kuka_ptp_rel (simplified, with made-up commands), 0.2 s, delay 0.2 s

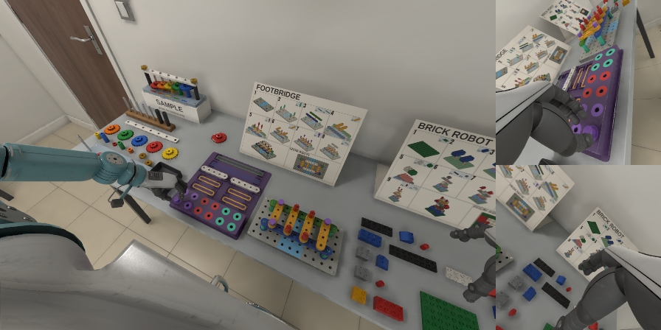R joints 89 80 -103 140 -139 64 -108, 383 -294 253, 0 0 -100, 100 0 0, 96, tips 15 -12 123, 21 106 124, 4 106 125. L joints 15 83 -60 94 149 -20 -97, 328 419 63, 5 -5 -100, -69 72 -8, 24, tips 15 -28 124, 24 -65 125, 6 -69 125. Torso joints 398. Base. Camera 110 33 670, 58 28 -77, 43 -90 0

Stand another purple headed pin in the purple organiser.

L: PTP_REL {A1 5.59, A2 -0.70, A3 -3.17, A4 6.05, A5 -21.64, A6 2.70, A7 23.24}
L: GRIP(26.7)
L: SET_thumb({thumb_x -0.1, thumb_y -0.5, thumb_z 1.0})
